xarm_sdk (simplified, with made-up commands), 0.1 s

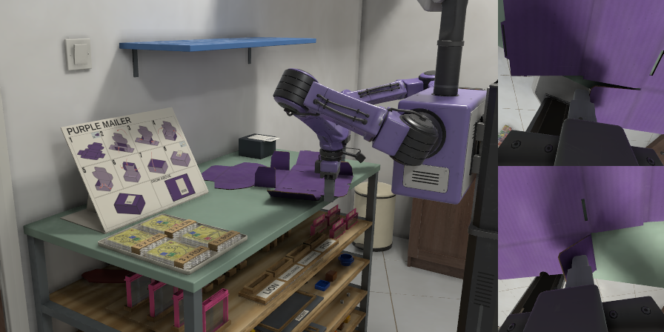R 429 -259 55, -2 9 -100, 25 -96 -10, 0. L 357 15 13, 0 0 -100, 25 -97 0, 0. Base. Camera -223 1462 536, 50 -83 -27, -86 -52 0
right.set_servo_cartesian([429.3, -259.4, 54.9, -174.5, -0.1, 14.7])
right.set_gripper_position(0)
left.set_servo_cartesian([357.2, 15.0, 13.2, -179.9, 0.0, 14.7])
left.set_gripper_position(0)
base.move(0.0, 0.0, 0.0)

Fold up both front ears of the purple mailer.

right.set_servo_cartesian([423.8, -239.5, 23.6, -170.3, 0.0, 14.7])
left.set_servo_cartesian([357.8, 10.3, 13.0, -180.0, 0.0, 14.6])
